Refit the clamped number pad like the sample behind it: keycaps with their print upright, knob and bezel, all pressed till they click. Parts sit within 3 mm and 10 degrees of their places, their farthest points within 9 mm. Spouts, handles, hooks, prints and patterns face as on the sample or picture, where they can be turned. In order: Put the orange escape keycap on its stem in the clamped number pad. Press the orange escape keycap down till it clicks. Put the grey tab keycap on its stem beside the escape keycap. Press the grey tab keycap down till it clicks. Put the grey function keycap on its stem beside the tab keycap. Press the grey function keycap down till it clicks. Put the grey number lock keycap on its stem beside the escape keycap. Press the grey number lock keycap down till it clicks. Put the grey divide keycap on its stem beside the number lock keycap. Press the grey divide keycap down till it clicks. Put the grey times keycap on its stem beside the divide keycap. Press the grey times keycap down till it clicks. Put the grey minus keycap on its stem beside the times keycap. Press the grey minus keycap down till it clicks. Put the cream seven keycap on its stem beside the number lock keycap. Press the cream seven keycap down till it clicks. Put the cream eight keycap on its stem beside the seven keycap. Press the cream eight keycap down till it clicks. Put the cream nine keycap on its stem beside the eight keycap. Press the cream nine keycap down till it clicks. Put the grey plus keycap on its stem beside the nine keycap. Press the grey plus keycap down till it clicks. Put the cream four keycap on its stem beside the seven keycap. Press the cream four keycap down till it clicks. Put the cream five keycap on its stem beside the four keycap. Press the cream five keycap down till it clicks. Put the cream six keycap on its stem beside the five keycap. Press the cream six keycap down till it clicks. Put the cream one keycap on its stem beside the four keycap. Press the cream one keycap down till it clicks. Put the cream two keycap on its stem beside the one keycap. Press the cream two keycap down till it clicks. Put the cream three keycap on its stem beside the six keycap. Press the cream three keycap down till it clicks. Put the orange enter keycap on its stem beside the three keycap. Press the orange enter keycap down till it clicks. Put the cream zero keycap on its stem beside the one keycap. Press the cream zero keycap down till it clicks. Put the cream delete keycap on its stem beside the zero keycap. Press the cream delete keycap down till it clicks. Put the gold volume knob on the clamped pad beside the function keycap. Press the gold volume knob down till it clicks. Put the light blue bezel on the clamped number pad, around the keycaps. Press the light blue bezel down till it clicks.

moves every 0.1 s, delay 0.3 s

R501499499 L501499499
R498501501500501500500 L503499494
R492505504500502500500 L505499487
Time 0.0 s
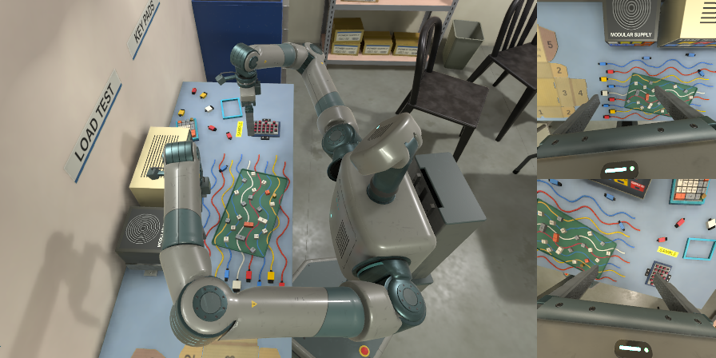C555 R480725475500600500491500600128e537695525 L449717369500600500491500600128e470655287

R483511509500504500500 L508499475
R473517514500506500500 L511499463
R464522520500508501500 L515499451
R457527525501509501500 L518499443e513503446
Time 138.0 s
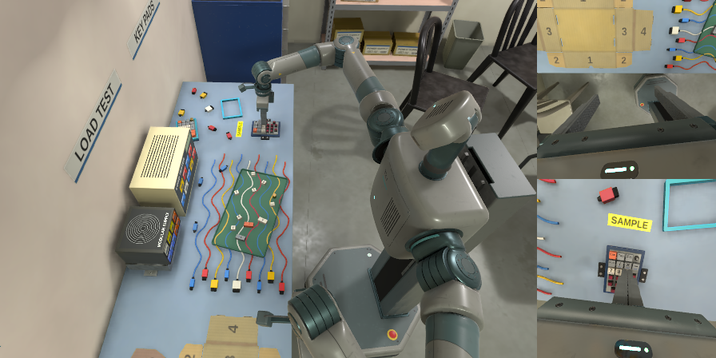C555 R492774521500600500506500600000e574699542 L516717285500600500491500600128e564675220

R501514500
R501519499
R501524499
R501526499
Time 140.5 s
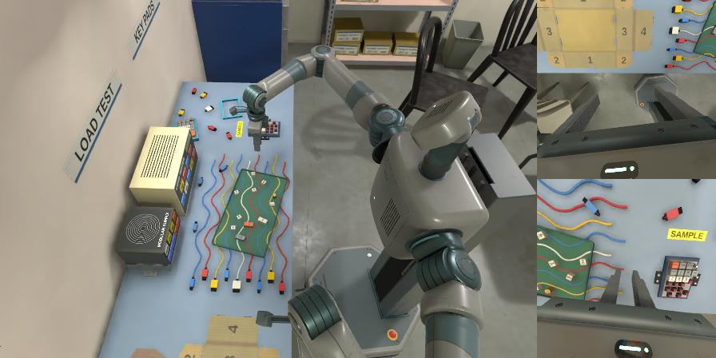C555 R485770479500600501514499599026e549705535 L516717285500600500491500600128e564675220

R490499433500504500500
R490499434499504500500
R490499434499504501500
R490500434499504501500
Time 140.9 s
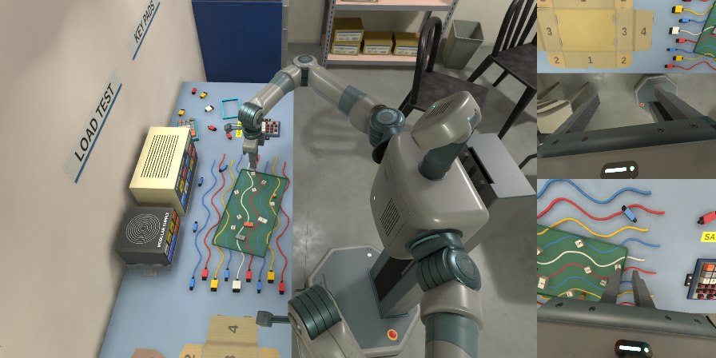C555 R482770456500600501518499598026e532709525 L516717285500600500491500600128e564675220

R491500434500504500500
R491500433500503500500
R490499433499503500500
R490499434499503501500e463501444
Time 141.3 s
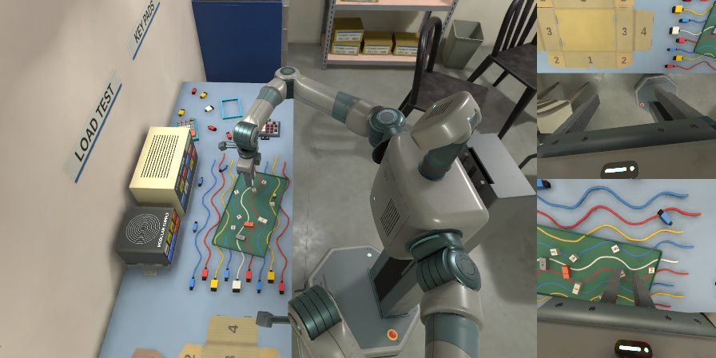C555 R478770431500600500524500597026e511712505 L516717285500600500491500600128e564675220

R490499435499504501500
R490499435500504501500
R491501437500504500500
R492503443500504500500
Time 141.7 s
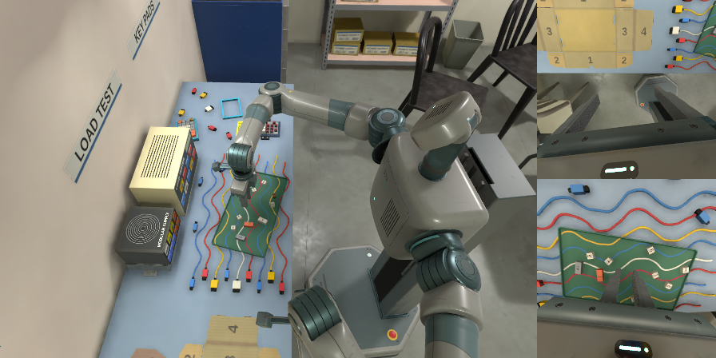C555 R475770409500600500527500596026e498713486 L516717284500600500491500600128e564675220

R494508456499504500500
R496512472499504501500
R499511486
hold
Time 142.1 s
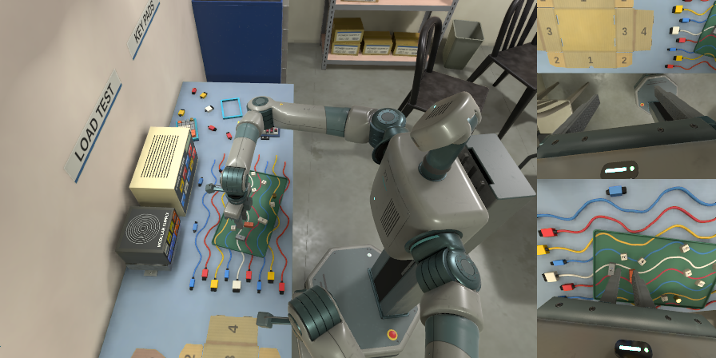C555 R472771388501600501532499595026e491714468 L516717284500600500491500600128e564675220

hold
hold
hold
hold
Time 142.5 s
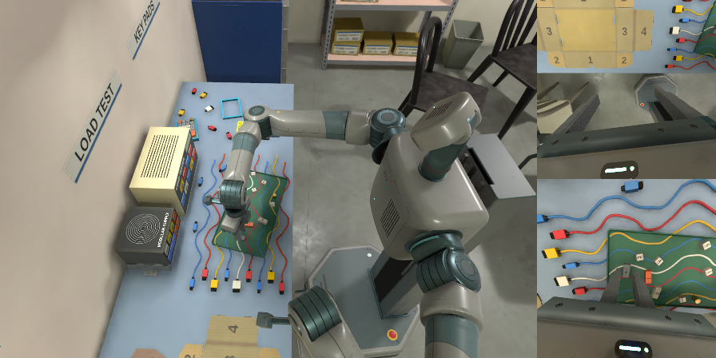C555 R471774382500600500535500594026e490716464 L516717284500600500491500600128e564675220

hold
R501500503
hold
hold
hold
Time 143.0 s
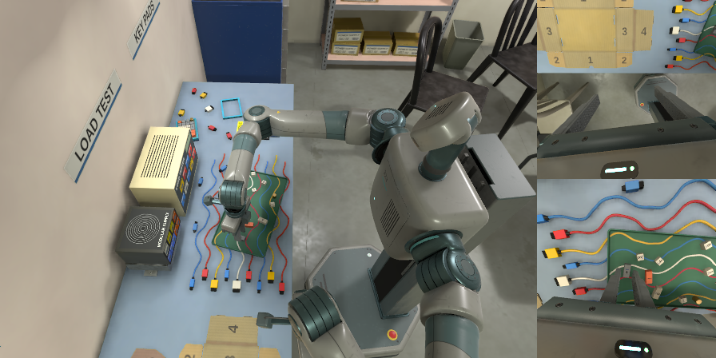C555 R471774382500600500535500594026e490716464 L516717284500600500491500600128e564675220

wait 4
R500505501500499500500
R500512501
R500515500
R501514501500499500500
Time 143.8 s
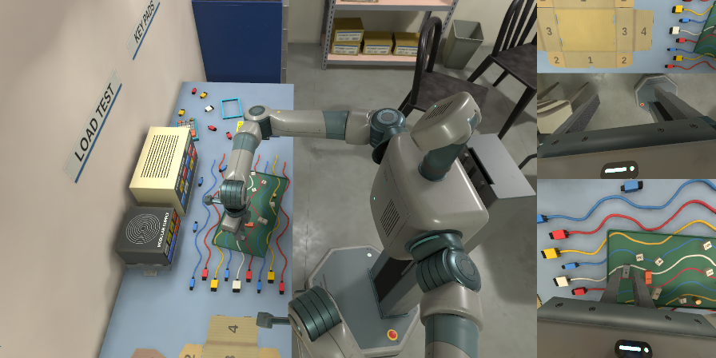C555 R471774383500600500535500594026e490716465 L516717284500600500491500600128e564675220

R501508501
R501504501
hold
R501500501499500500487
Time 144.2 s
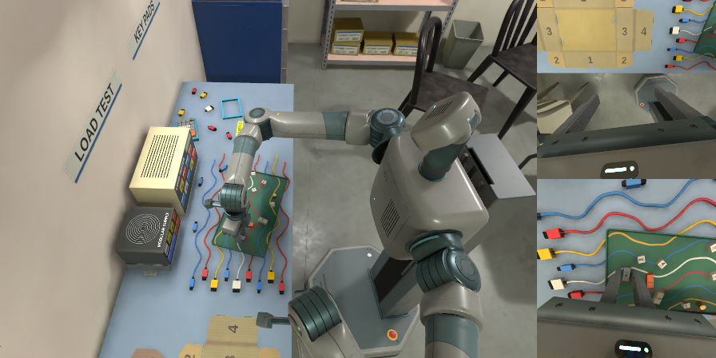C555 R471779383500600500533500594026e491719465 L516717284500600500491500600128e564675220

R501499501
hold
R501499501500500500500
hold
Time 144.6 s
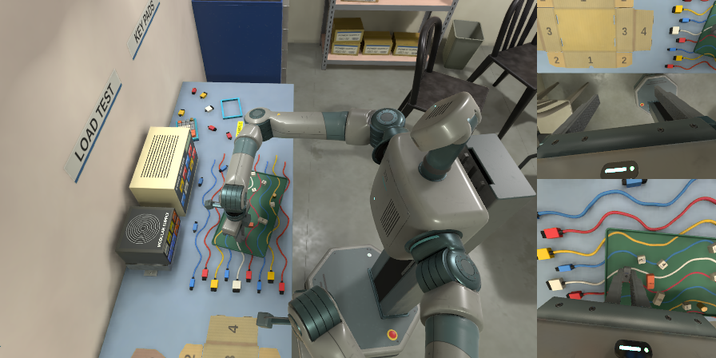C555 R471780383500600500533500594016e491719465 L516717284500600500491500600128e564675220

hold
R501492501500503500500
R501484503500508500500
R503475513500514500500
R505472527500519500500
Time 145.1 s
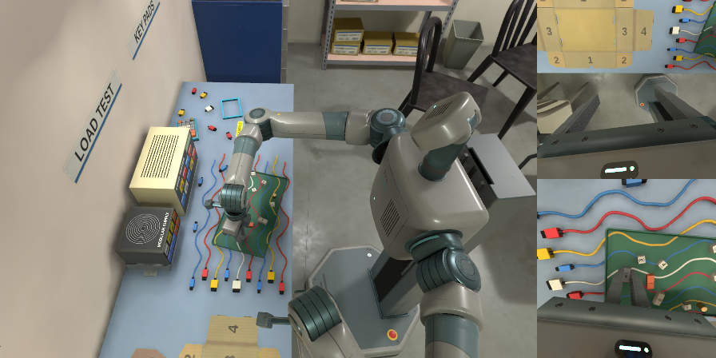C555 R471780383500600500533500594016e491719465 L516717284500600500491500600128e564675220

R509478544500523500500
R511486557500524500500
R512494564500525500500
R513498567500525499500
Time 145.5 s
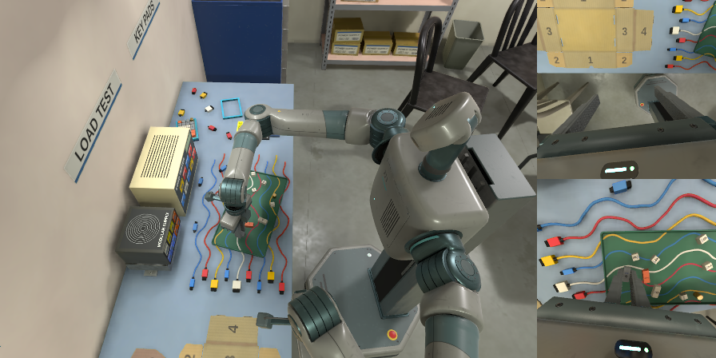C555 R471772387500600500548500588016e492715472 L516717284500600500491500600128e564675220

R513499567500525499500
R513499567500525499500
R513500567501525500500
R513500567501524500500
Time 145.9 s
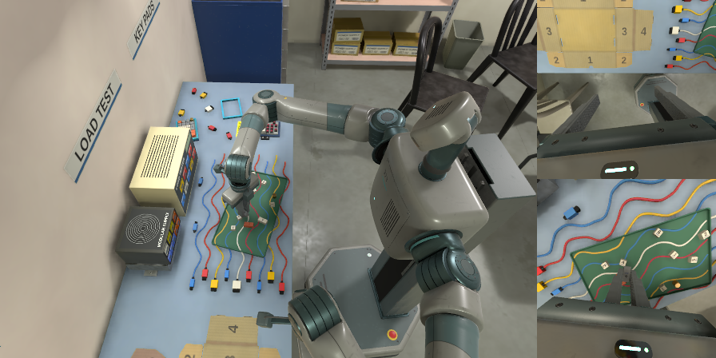C555 R474770405500600499569501573016e499715486 L516717284500600500491500600128e564675220

R513499567501524500500
R513499567500525499500
R513499566500525499500
R513499566500525500500
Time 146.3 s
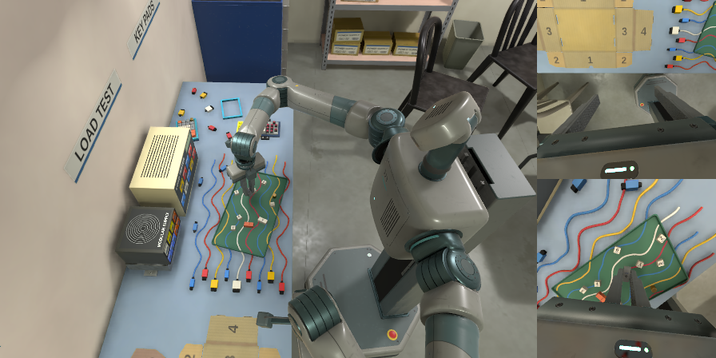C555 R478770431500600500588500547016e515714510 L516717284500600500491500600128e564675220

R513500566501524500500
R513500567501524500500
R513499567501525500500
R513499566500525500500
